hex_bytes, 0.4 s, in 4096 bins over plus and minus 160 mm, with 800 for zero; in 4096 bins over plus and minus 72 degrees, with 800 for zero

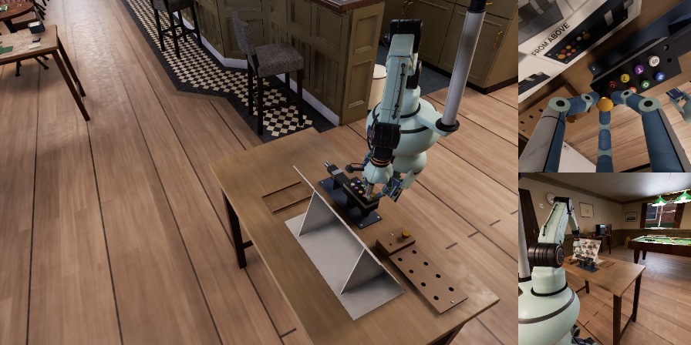R 323 867 805, -1 100 0, 61 1 79, 20, tips 0 -18 146, 16 10 146, -15 9 146. Base. Camera 1003, -5 67 74, 100 8 0

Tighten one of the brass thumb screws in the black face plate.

7FE8048078017FECDAF608007F780380780680B7F87F9805800800800
